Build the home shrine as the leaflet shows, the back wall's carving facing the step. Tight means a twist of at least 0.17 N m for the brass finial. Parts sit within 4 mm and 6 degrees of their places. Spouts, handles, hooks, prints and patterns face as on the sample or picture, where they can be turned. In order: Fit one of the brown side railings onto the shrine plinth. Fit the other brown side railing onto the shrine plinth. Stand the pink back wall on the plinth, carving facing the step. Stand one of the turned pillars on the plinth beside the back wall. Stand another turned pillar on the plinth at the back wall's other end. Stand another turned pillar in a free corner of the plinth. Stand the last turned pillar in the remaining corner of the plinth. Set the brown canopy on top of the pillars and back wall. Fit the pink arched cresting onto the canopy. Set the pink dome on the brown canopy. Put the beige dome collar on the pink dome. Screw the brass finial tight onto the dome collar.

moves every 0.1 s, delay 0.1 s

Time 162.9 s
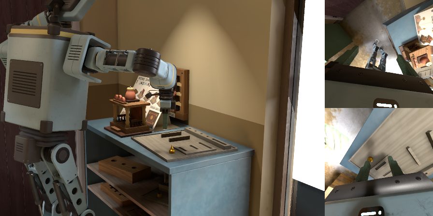C512 R505626721499600500507500600051e485544651 L364554856500600500599500483110e291526859

R514523473500494500500
R508527483500496500500
R504524492
R501516498
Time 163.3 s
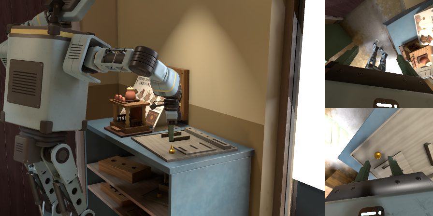C512 R511637709499600500498500600051e482543649 L364554856500600500599500483110e291526859

R500508500
hold
hold
hold
hold
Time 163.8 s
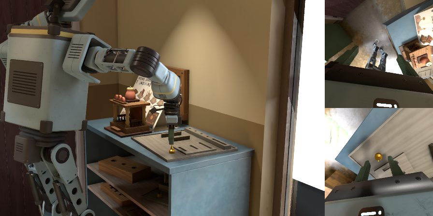C512 R511640709500600500498500600051e483544650 L364554856500600500599500483110e292526859

R502506500
R504514499
R503521498499499500500
R502523499 L500500500
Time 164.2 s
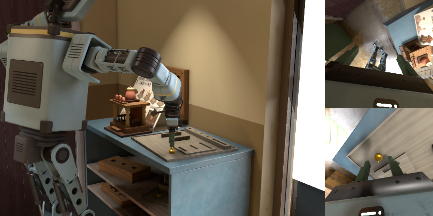C512 R512643709500600500498500600051e484544651 L364554856500600500599500483110e292526859

R501520499
R500514500
R499508499
hold
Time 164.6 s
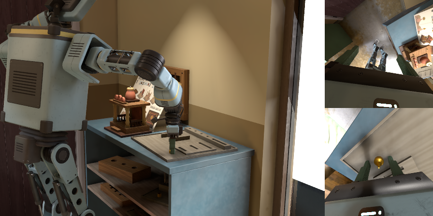C512 R512652708500600500497500600051e487547655 L364554856500600500599500483110e291526859

hold
R500499501500500500460
R501499501500500500460
R500500500500500500460
R500500500500500500463
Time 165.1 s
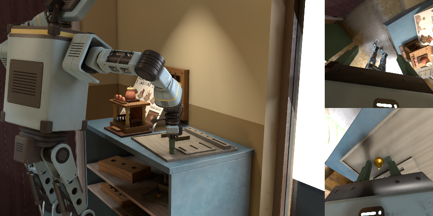C512 R512652709500600500497500600037e487547655 L364554856500600500599500483110e291526859

hold
hold
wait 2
R499490503
R496479507500498500500
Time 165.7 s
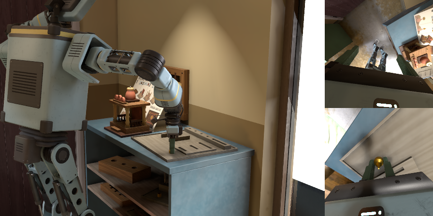C512 R512652708500600500497500600026e487547655 L364554856500600500599500483110e291526859

R491474516500494500500
R486475525500490500500
R482475535500487500500
R480474541500484500500
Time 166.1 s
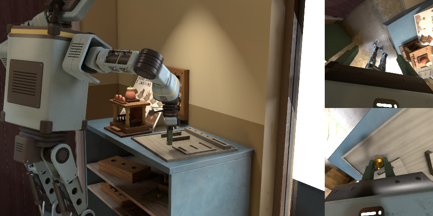C512 R509642715500600500489500599026e486546654 L364554855500600500599500483110e291526859

R478473542500483500500
R477473542500484500500
R477473543500484501500
R478474543500484501500
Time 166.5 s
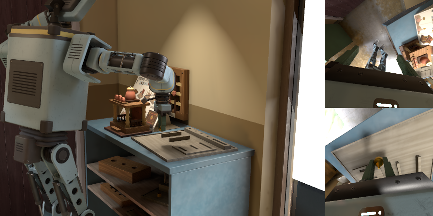C512 R500630733501600500465501594026e492549661 L364554856500600500599500483110e292526859

R478473543500483500500e518508536
R477473543500483500500e518504541
R478473543500484500500
R478475542500484500500
